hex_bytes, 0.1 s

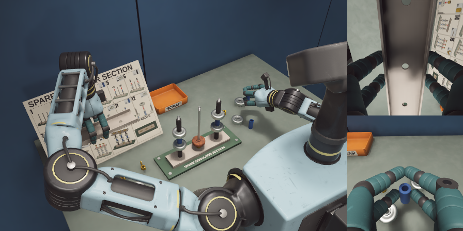R 257 816 1000, -47 44 77, 85 0 52, 0, tips 19 -7 130, 19 6 130, -19 15 131, -19 -15 131. L -248 665 668, 0 100 0, -52 0 85, 50, tips 18 33 131, 19 -33 131, -19 -33 130, -19 33 131. Base. Camera 941, -2 68 74, 100 4 0

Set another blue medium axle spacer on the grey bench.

77688F86F800800800FEB800800800800800800800800800800800800800800800800800800AFA80080080080080080080080D800800800800800800800
